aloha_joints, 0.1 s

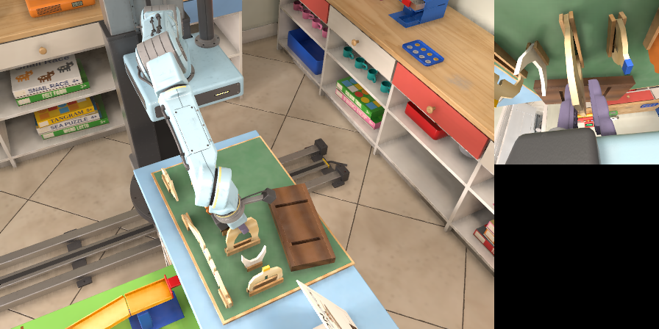R joints 18 65 20 56 -19 76 59, 732 -50 96, 0 34 -94, -100 -1 -1, 15. Torso joints 519. Camera 1331 -326 1021, -61 29 -73, 43 90 0
[0.313, 1.126, 0.349, 0.970, -0.336, 1.324, 1.023, 0.20, 0.519]

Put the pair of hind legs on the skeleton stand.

[0.313, 1.125, 0.349, 0.970, -0.336, 1.326, 1.022, 0.00, 0.519]
